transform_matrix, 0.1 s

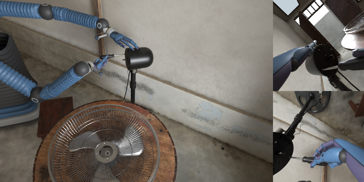R 905 -441 831, 79 60 15, -11 39 -92, 17, tips 14 27 145, 23 56 142, 5 61 142, -9 36 58. L 1030 -422 839, 29 -43 -85, -54 66 -52, 18, tips 62 -120 84, 27 -150 123, -4 -157 129, -20 -145 127. Camera 765 -1476 1616, 23 65 -73, 96 -29 5
right matrix: 0.606 -0.112 0.788 0.905 -0.704 0.385 0.597 -0.441 -0.370 -0.916 0.154 0.831; gripper: 0.017; thumb: 0.014 0.027 0.145; index: 0.023 0.056 0.142; middle: 0.005 0.061 0.142; ring: -0.009 0.036 0.058
left matrix: -0.791 -0.536 0.295 1.030 -0.610 0.662 -0.434 -0.422 0.037 -0.523 -0.851 0.839; gripper: 0.018; thumb: 0.062 -0.120 0.084; index: 0.027 -0.150 0.123; middle: -0.004 -0.157 0.129; ring: -0.020 -0.145 0.127

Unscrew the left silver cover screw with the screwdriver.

right matrix: 0.608 -0.108 0.787 0.910 -0.742 0.276 0.611 -0.440 -0.283 -0.955 0.088 0.832; gripper: 0.002; thumb: 0.018 0.053 0.142; index: 0.021 0.048 0.139; middle: 0.005 0.045 0.135
left matrix: -0.787 -0.558 0.263 1.030 -0.615 0.676 -0.406 -0.418 0.049 -0.482 -0.875 0.826; gripper: 0.003; thumb: 0.062 -0.121 0.084; index: 0.026 -0.137 0.133; middle: -0.004 -0.143 0.138; ring: -0.020 -0.132 0.135
